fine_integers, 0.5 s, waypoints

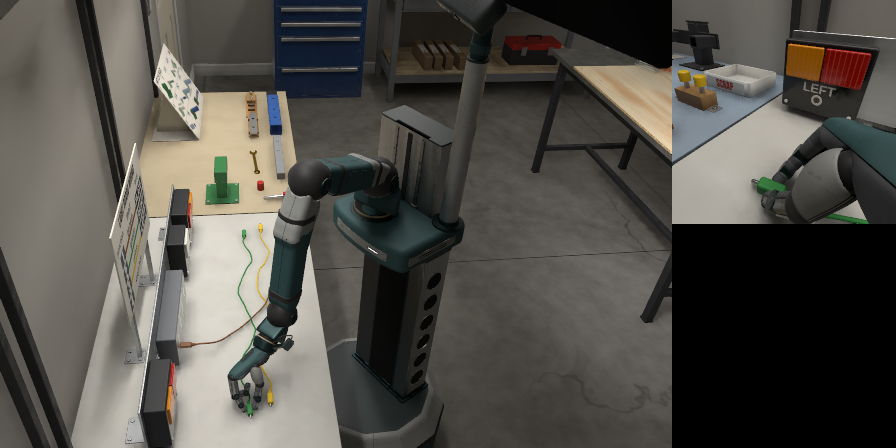R 615 193 14, 23 55 -80, 92 -38 0, 2, tips 17 34 124, 16 58 126, 7 43 71. Base. Camera 1075 1021 1256, -52 -61 -59, -78 63 4
61480,19279,1381,-22399,-14992,-7405,156,1659,3408,12423,1637,5785,12579,665,4342,7141,0,0,0

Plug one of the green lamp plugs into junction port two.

61438,19214,3523,-22394,-14425,-7497,0,1720,4929,11916,1832,4183,11978,670,4358,6450,11,0,1
